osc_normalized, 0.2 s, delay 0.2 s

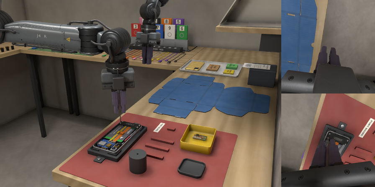R 353 -125 77, 0 -1 -100, 84 54 0, 12. L 269 248 126, 0 -17 -99, -100 -1 0, 10. Base. Camera 754 -761 426, -42 83 -37, 89 45 -2

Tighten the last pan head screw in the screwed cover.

[-0.001, 0.000, -0.016, 0.000, 0.000, 0.000, 1.00, 0.000, 0.000, 0.000, 0.000, 0.000, 0.000, 0.79, 0.000, 0.000, 0.000]
